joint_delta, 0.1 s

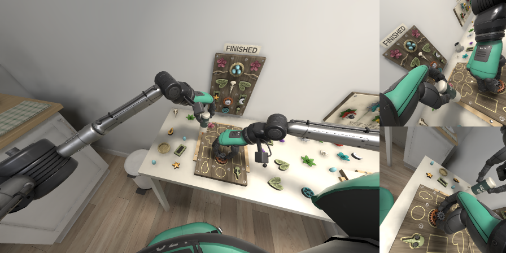R joints 45 89 -63 133 79 -38 -8, 348 -211 54, -2 1 -100, 62 78 -1, 22, tips 14 27 124, 24 64 125, 6 65 125, -10 41 61, -21 40 55. L joints 67 13 -65 94 59 -61 6, 467 -160 160, 8 -17 -98, -41 89 -19, 28, tips 15 -25 124, 24 -68 125, 6 -68 125, -10 -43 56, -22 -42 51. Torso joints 301. Base. Head -12 42. Camera 111 -18 497, 68 -15 -72, -21 -98 1

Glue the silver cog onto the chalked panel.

R494496495496490508501485t500505499i500498499m500498499r500500500l500500500 L500500500500500500500485t501491498i499504499m500504499r500500500l501501501 B500500500 E500499
